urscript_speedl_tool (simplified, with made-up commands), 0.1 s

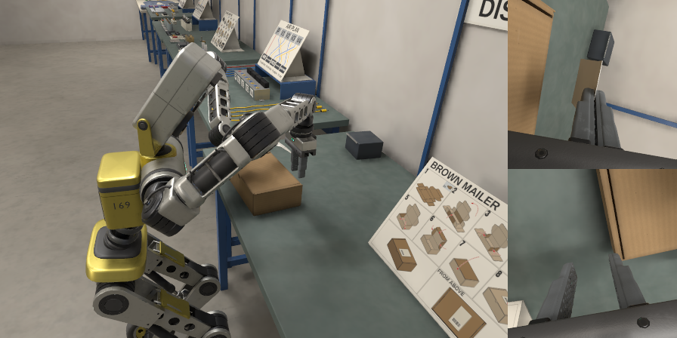R 141 563 1011, 0 100 0, -36 0 93, 36. L 60 546 1186, 74 35 57, 35 -93 12, 0. Base. Camera 724, 1 48 87, 100 -1 0

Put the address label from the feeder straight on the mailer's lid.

right: speedl(in_tool([0.000, 0.000, 0.000, 0.00, 0.00, 0.00]), a=5)
right: rq_move(171)
left: speedl(in_tool([-0.079, -0.092, -0.182, 0.07, 0.11, 0.01]), a=5)
left: rq_move(255)
set_base([0.000, 0.000, 0.00])
